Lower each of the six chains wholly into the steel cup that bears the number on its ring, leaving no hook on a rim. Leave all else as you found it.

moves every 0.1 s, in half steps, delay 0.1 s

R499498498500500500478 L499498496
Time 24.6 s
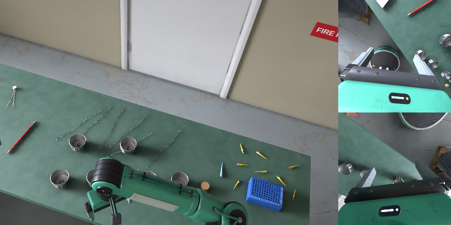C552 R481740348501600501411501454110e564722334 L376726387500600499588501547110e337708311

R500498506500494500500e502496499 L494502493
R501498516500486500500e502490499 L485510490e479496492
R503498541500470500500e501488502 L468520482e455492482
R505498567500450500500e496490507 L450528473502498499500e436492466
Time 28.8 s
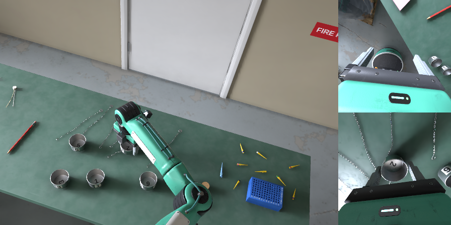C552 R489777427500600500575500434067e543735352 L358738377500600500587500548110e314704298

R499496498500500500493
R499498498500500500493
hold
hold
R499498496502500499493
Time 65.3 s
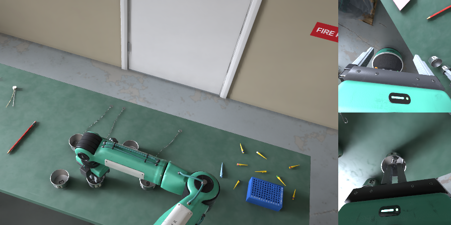C552 R462771390500600500581500441025e546718353 L358738377500600500587500548110e314704298

R507462546500494500500
R512478578500492500500
R518494599500490500500e467496524
R519500609500490500500e460496528
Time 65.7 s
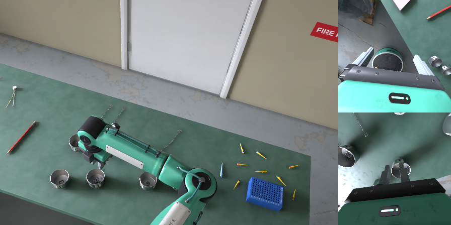C552 R464766406500600499584500446025e542717356 L358738377500600500587500548110e314704298

R520498611502490499500e454500530
R517498610502488499500e449500531
R517500610502488499500
R518508611502488499500
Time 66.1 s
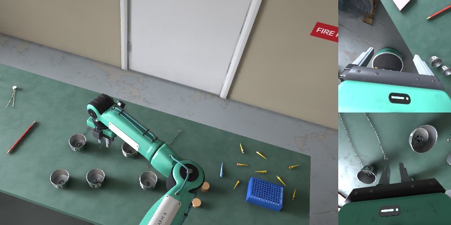C552 R468766430500600499588500453025e532716363 L358738377500600500587500548110e314704297

R520518611502488499500
R519532609504490499500
R517540603504490499500
R514542585504490499500
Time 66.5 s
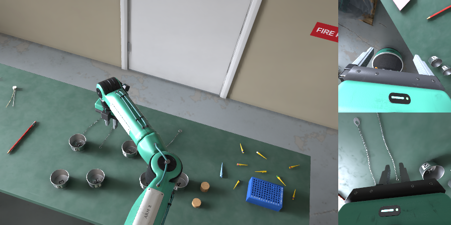C552 R472773453499600499592500460025e513718370 L358738377500600500587500548110e314704297

R512536563
R508524533502496499500
R503512510
R501504498
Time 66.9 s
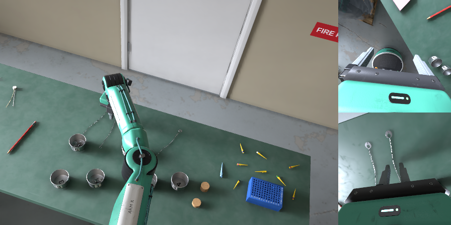C552 R474779463499600499593500463025e500720373 L358738377500600500587500548110e314704297

hold
hold
hold
hold
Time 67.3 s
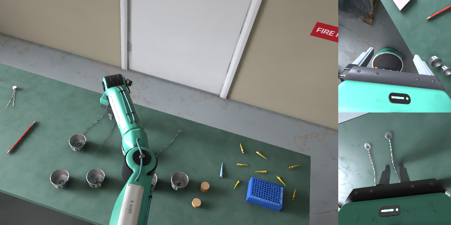C552 R474779463500600499593500463025e500720373 L358738377500600500587500548110e314704297

R499500504502500499500
R501504512504500499500
R501506510
R501508504501500498500
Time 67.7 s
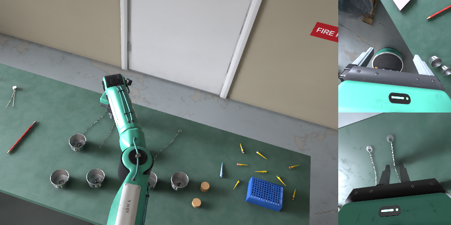C552 R474780465500600501593500463025e496720374 L358738377500600500587500548110e314704297

R500506500
R501502496502500499500
hold
hold
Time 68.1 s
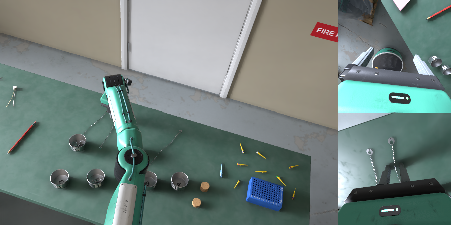C552 R474781466500600502593500463025e495721374 L358738377500600500587500548110e314704298

hold
R501500496500500500475
hold
hold
hold
